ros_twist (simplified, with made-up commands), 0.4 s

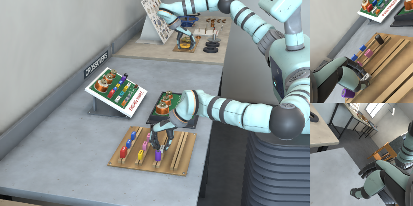R 471 -469 995, 0 0 -100, -100 0 0, 39, tips 12 13 105, 18 65 105, 3 65 105. L 563 307 880, 0 1 -100, -98 18 0, 11, tips 13 -26 104, 20 -50 105, 5 -49 105. Base. Camera 540 1414 1538, 4 -91 -41, -100 -5 1

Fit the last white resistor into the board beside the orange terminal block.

right_twist: {linear: {x: 0.000, y: 0.000, z: 0.000}, angular: {x: 0.00, y: 0.00, z: 0.00}}
right_gripper: {position: 0.039}
right_thumb: {thumb_x: 0.000, thumb_y: 0.000, thumb_z: 0.000}
right_index: {index_x: 0.000, index_y: 0.000, index_z: 0.000}
right_middle: {middle_x: 0.000, middle_y: 0.000, middle_z: 0.000}
left_twist: {linear: {x: -0.002, y: 0.001, z: 0.019}, angular: {x: 0.00, y: 0.00, z: 0.00}}
left_gripper: {position: 0.000}
left_thumb: {thumb_x: 0.003, thumb_y: -0.015, thumb_z: -0.004}
left_index: {index_x: -0.001, index_y: 0.003, index_z: -0.003}
left_middle: {middle_x: 0.000, middle_y: 0.004, middle_z: -0.004}
cmd_vel: {linear: {x: 0.000, y: 0.000}, angular: {z: 0.000}}
